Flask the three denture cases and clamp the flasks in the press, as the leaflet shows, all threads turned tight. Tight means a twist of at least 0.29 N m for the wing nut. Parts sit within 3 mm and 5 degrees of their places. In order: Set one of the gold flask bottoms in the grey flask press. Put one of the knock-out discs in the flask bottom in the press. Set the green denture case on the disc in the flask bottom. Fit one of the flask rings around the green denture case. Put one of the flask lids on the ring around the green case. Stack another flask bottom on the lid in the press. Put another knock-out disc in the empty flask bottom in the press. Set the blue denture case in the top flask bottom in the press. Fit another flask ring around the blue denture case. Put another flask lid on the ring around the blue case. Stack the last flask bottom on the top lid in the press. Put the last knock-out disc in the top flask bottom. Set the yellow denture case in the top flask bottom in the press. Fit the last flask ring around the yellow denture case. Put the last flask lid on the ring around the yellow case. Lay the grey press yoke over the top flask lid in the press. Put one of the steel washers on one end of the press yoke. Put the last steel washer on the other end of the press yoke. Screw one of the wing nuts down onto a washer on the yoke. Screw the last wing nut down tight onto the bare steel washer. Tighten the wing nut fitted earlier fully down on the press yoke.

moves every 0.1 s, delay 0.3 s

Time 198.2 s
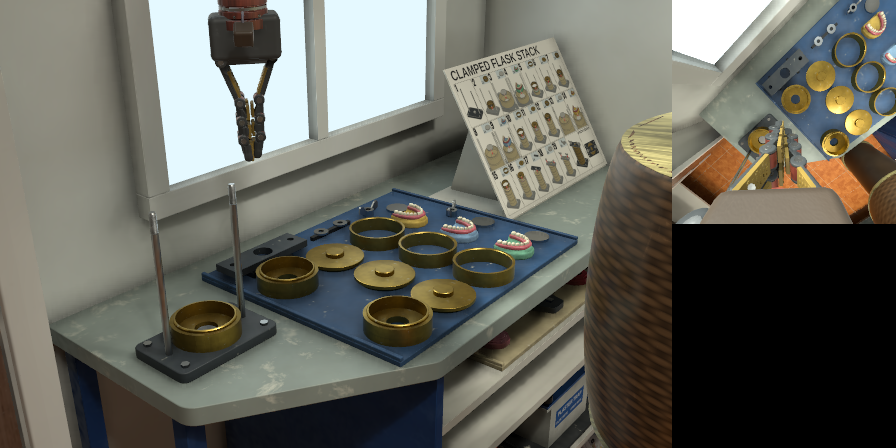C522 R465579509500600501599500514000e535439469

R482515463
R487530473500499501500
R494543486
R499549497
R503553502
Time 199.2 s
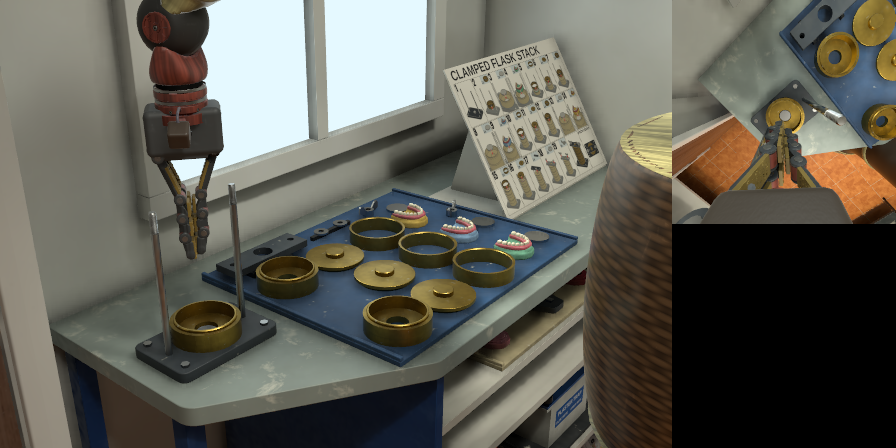C522 R451609484501600500599499516000e517461462

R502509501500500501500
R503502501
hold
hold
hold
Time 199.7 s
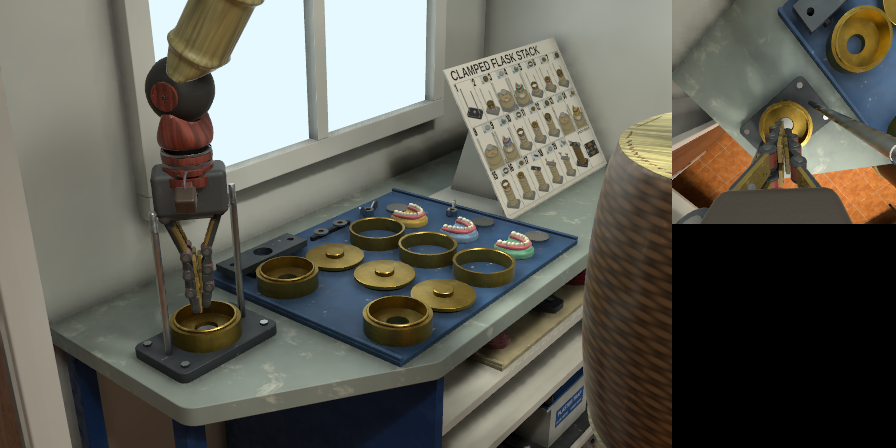C522 R451623484500600500599500516000e514470463

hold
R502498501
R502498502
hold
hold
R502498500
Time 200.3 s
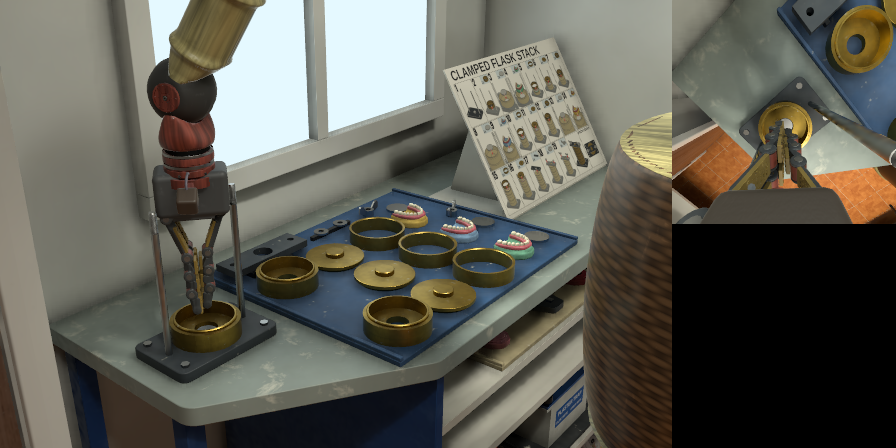C522 R451623485500600500599500516000e514470463

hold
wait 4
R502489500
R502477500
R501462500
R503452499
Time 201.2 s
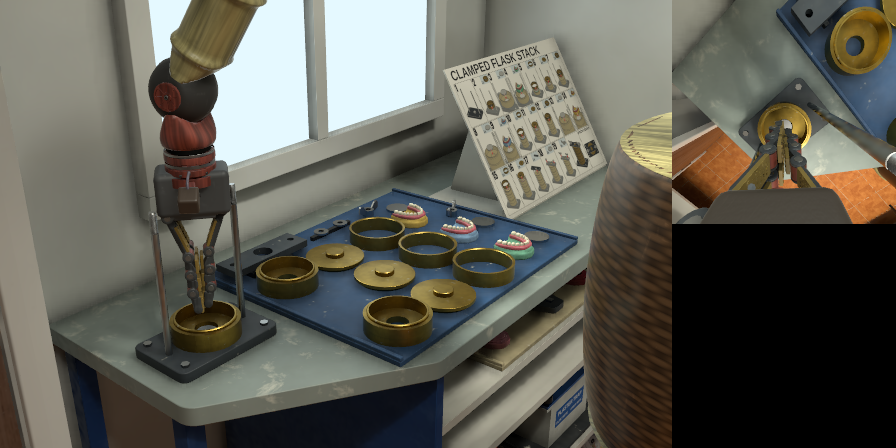C522 R452622485500600500599500516000e514469463

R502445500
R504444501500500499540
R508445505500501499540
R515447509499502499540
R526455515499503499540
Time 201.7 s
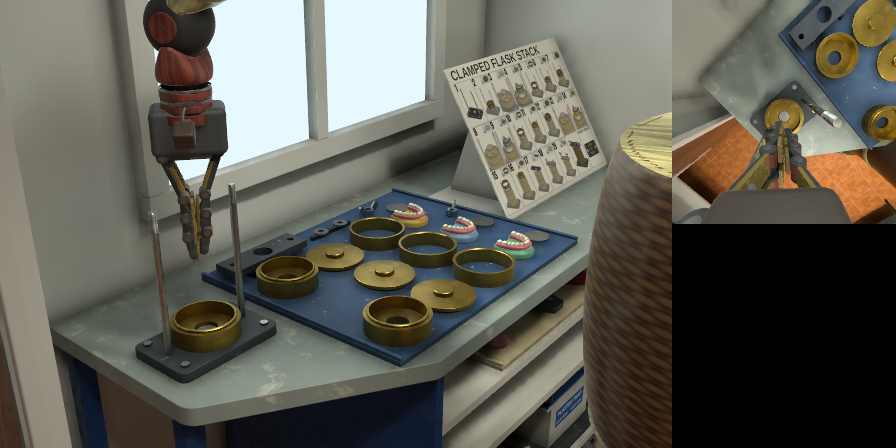C522 R452597485499600501599500516000e523451461

R535466521500504500540
R543482526500504500540
R546495528500505499540
R547505529500505499538
R546509529500505499500
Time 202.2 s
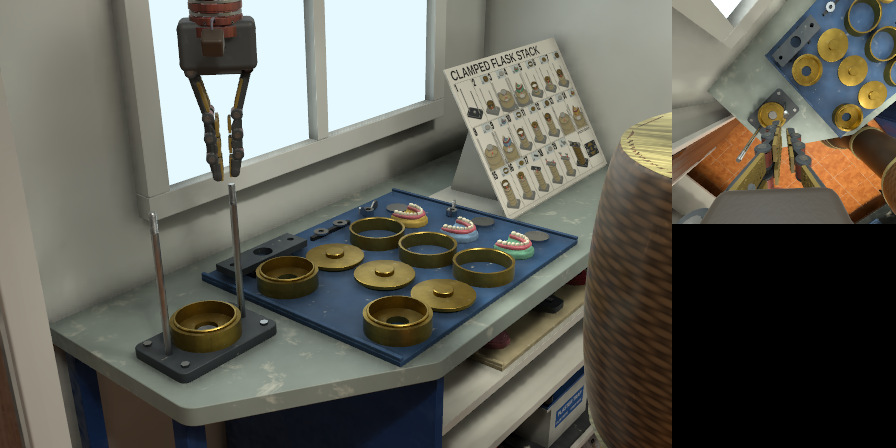C522 R467577494499600500599501510016e538435462

R547512528500505499500
R547512528500505499500
R547515528500506499500
R546516528501506500500
R546517527501506500500
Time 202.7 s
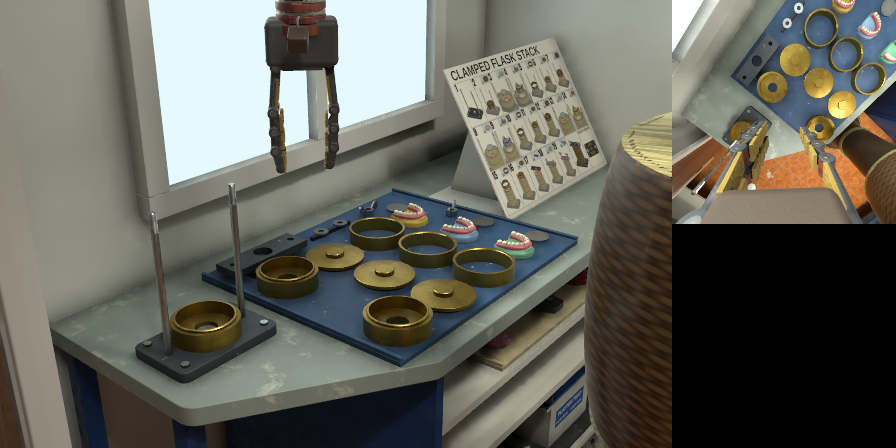C522 R492583508500600499600500501054e548432471

R545517527501505499500
R545518527501506499500
R545518528501506500500
R545518527500506500500
R545518527500505499500
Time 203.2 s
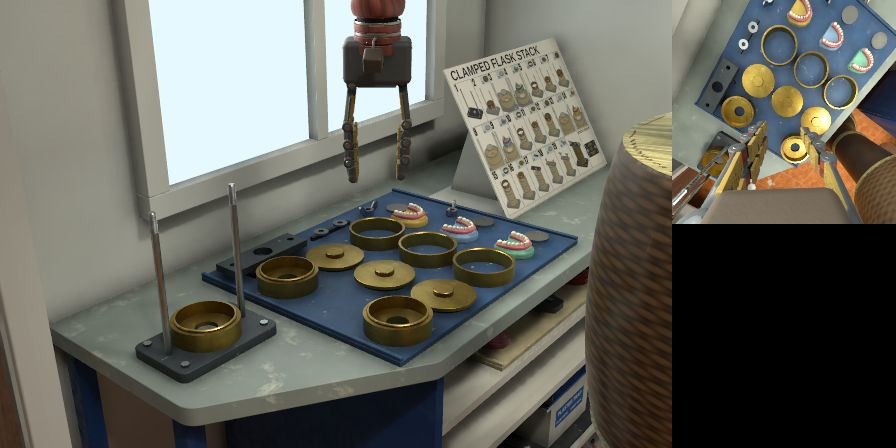C522 R516592523500600500599500490054e557434482

R545518528501505499500
R545518528501506499500
R545518527501506500500
R545517527501505500500
R545518527501505499500
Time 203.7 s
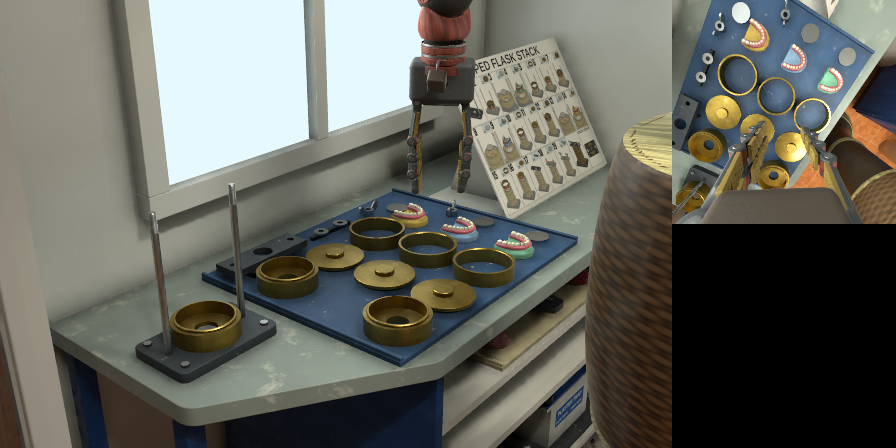C522 R540603537500600499598500479054e567440496

R544518527501505499500
R544518527501505499500
R543519527501504499500
R541520525501504499500
R537520522501504500500
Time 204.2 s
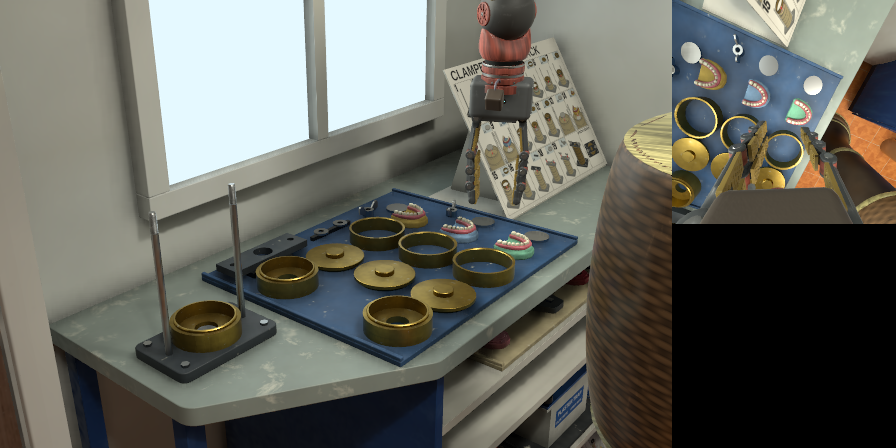C522 R565613551499600499595500470054e580448509

R526517516
R515513508501501499500
R506506503
hold
hold
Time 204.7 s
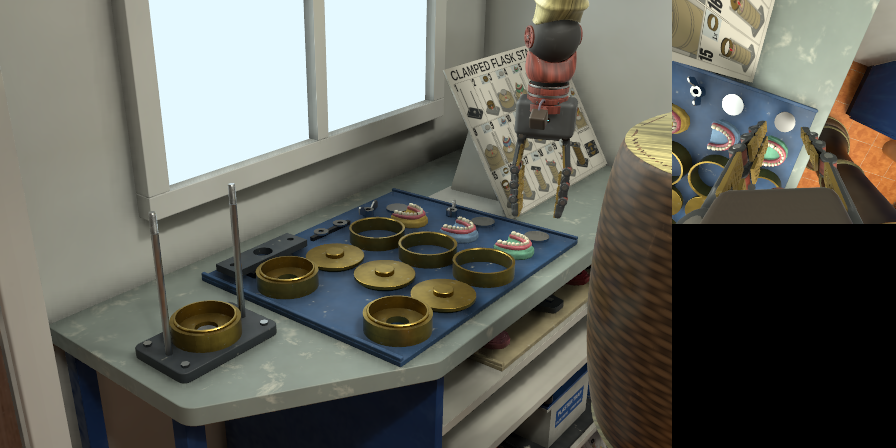C522 R582624560499600499594500465054e590458518

hold
R500499499
hold
R499499498
hold
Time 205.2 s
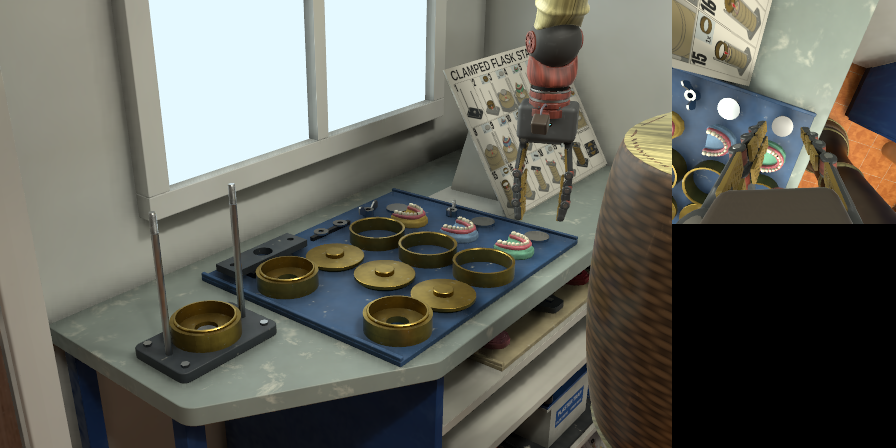C522 R582624561500600500594500465054e590459518

hold
hold
hold
hold
hold
hold
